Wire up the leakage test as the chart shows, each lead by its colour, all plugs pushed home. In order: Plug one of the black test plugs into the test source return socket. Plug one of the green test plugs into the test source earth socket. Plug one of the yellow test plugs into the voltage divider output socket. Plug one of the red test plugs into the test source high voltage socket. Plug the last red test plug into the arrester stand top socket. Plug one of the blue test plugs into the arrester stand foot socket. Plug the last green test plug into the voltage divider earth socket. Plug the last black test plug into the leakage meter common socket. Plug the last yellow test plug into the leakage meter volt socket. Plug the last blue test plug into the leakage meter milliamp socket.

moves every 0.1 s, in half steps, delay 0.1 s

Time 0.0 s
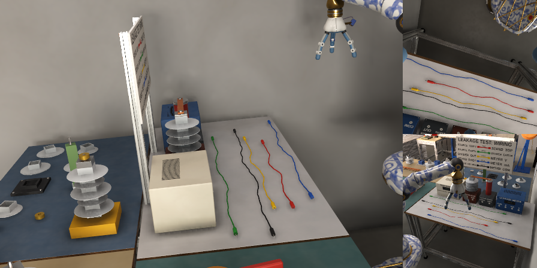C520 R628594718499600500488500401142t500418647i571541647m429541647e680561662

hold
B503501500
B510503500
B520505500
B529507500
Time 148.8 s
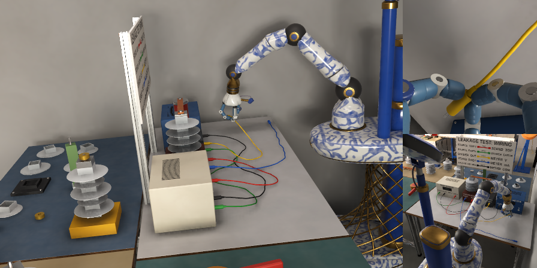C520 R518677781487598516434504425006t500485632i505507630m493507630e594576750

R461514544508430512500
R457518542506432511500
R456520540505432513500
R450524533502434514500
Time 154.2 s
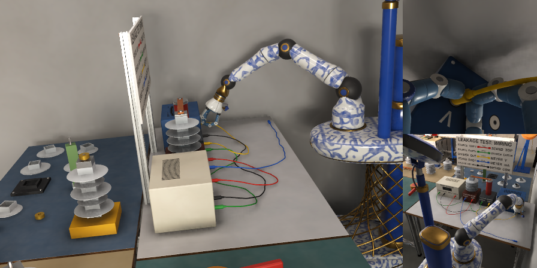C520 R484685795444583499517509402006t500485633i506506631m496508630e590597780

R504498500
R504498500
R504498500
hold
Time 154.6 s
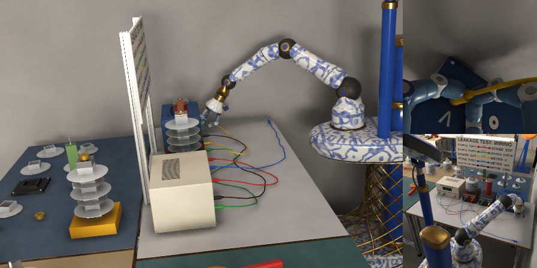C520 R484685795444583498517509402005t500485633i506506631m495508631e590596781

hold
Rt500516489i485489486m513489487
Rt500507494i495495494m503495494
Rt500497498i508502500m491502500
Rt500493500i513505502m487504502
Rt500493500i514505502m487504502
R500500500m491502502
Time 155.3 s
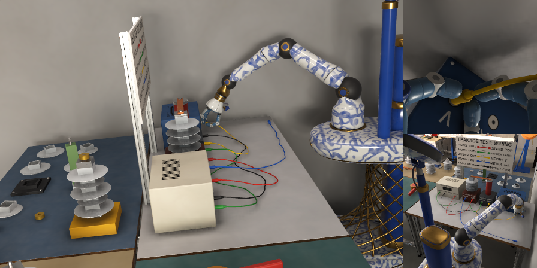C520 R485685795444583498517510402019t500481632i514509632m486510631e590596781

Rt500498500i504501500
Ri501500500
Rt500501500m495500502
Rm494500502
R499500497
Rm493500503
R501498498m493501503
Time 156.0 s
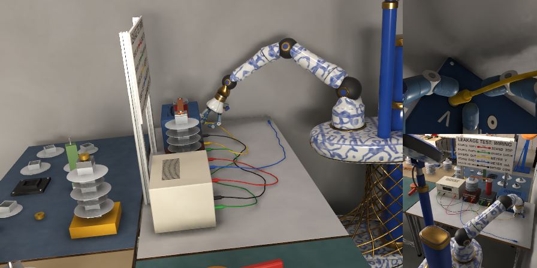C520 R485685795444583498517510402026t500478633i519511632m484510631e591596781

R502498496m492501503
R506492496
R512484497
R522468499m495501502e519470491
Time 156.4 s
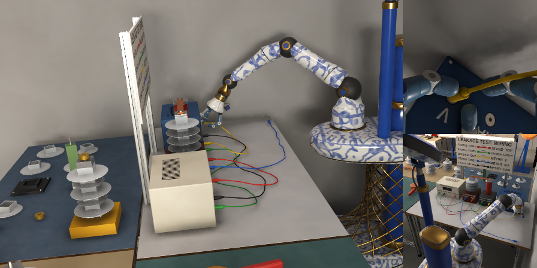C520 R486684795444583498517510402029t500478633i519511632m479511633e591595781

R532452501m500501500e530460491
R534448502m504500499e536458494
R530454502e530466496
R519470502e521478498
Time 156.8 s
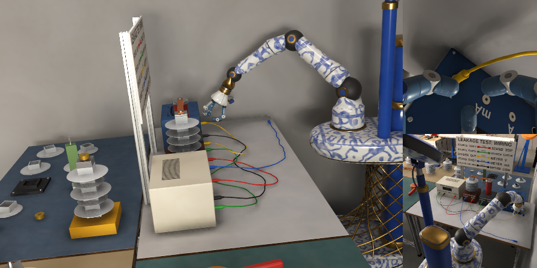C520 R492675795444583499516510402030t500478633i519511632m478511634e597587779

R508486501m502500499e509490500
R502496501e502498501
R500500500e500502500
Re500502500
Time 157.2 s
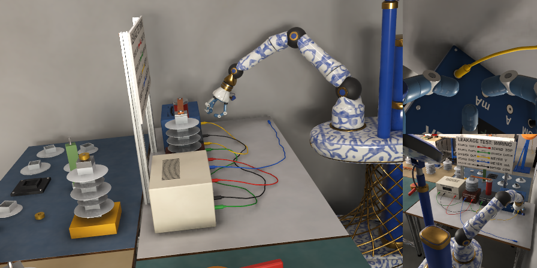C520 R494672795444583499517510402028t500478633i519511632m481511633e600584779

hold
hold
R510492502499506497500t500497500i502501500m498501500
R524486504499516493500
R543480506499532488500
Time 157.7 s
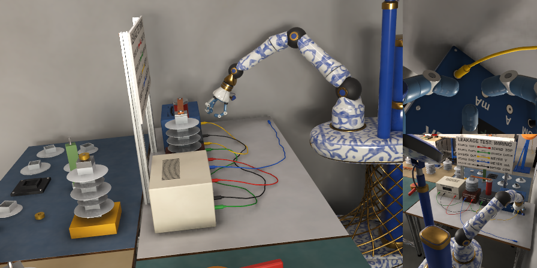C520 R495672795445583499515509402029t500478633i520511632m480511633e600584778

R559482511498546484500
R570486516497556481500
R575490518494562480500
R577496519492564479500
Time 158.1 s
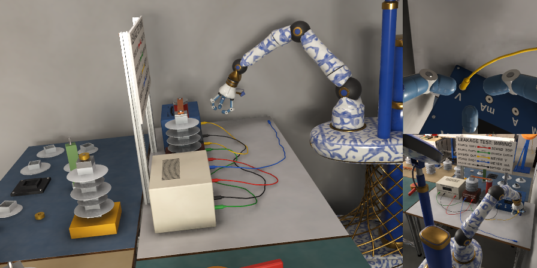C520 R506669798455588512487507401033t500475633i521512632m479512633e603575767

R578500517490566478500
R578504517487566479500
R577506519487564481500
R579510520483564484500
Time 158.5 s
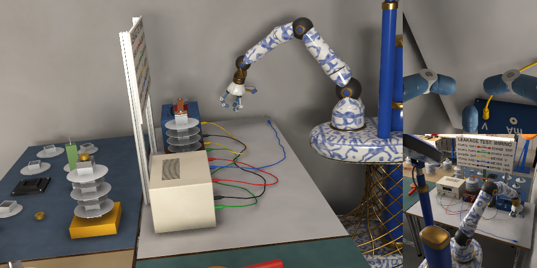C520 R523669802475595521444504417033t500475633i521512632m479512633e603571758

R579514520482566486500
R579516520482564487500
R577518519480564491500
R577522519479562493500
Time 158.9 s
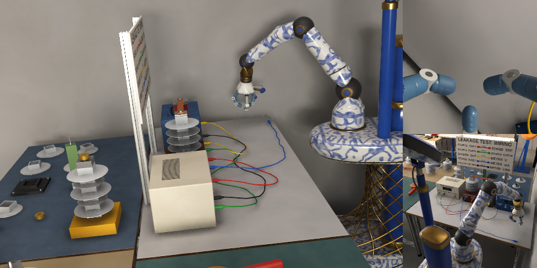C520 R540671805493598516413502450033t500475633i521512632m479512633e604571758

R575526518478560495500
R565532516484548497500
R553534513487532499500
R535530509494518499500
